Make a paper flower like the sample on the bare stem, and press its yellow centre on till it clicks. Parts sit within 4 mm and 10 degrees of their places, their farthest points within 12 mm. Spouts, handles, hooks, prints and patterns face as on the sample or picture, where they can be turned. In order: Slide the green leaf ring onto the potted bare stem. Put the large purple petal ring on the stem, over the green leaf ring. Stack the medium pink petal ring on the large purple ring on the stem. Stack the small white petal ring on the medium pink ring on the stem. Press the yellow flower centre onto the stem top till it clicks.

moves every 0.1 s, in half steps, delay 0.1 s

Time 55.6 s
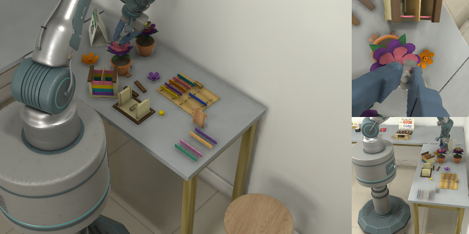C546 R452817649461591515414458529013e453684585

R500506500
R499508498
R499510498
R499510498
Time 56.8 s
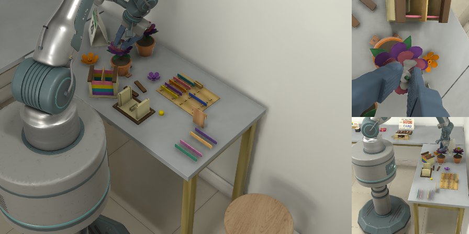C546 R452823649462591513413460529013e454688588

hold
hold
hold
R501498497
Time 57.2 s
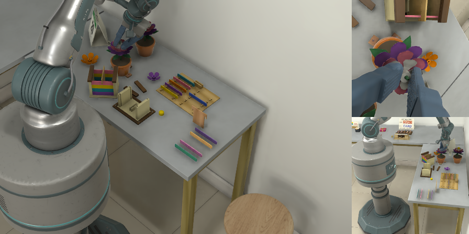C546 R452823649460590514414457529013e455688588

R501498497500500500505
hold
hold
hold
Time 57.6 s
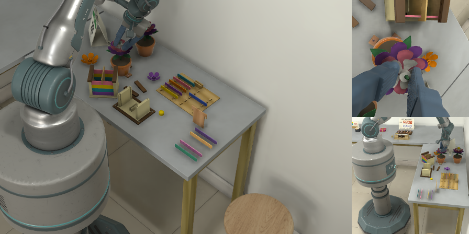C546 R452823649460590514414457529018e455688588

R500480496
R501464495502498499500
R509458483502492499500
R517466470501484497517
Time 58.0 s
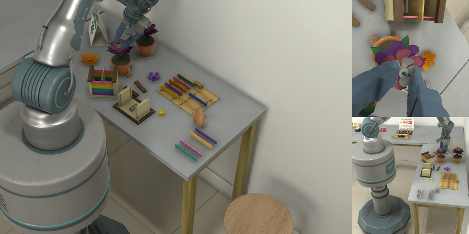C546 R453819648460591514414457528018e455686586

R529474452498474496500
R536480442498466496500
R538490438498462496500
R537494438500460494500
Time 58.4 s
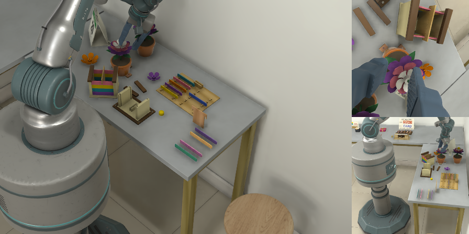C546 R460814638460592505409460508035e457682581

R535496440498460494500
R535498442499462494500
R536500445499462494500
R533502446500462494500
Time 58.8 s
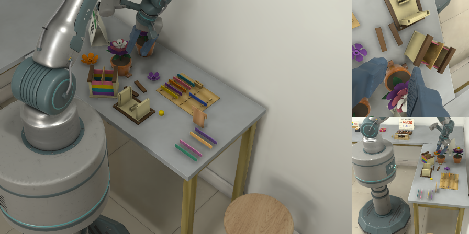C546 R466814628463593495408463486035e459681579

R533504447500462494500
R531506449501462494500
R532508451501460494500
R532510450501462494500
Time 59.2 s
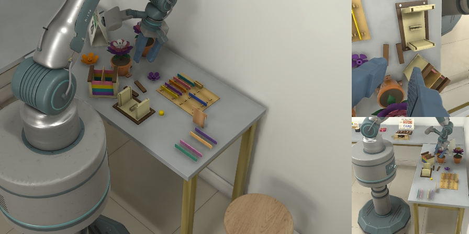C546 R473816618469594487414466461035e461680576

R533512450502462494500
R531514450502462494500
R532516453503462495500
R531520451501462494500
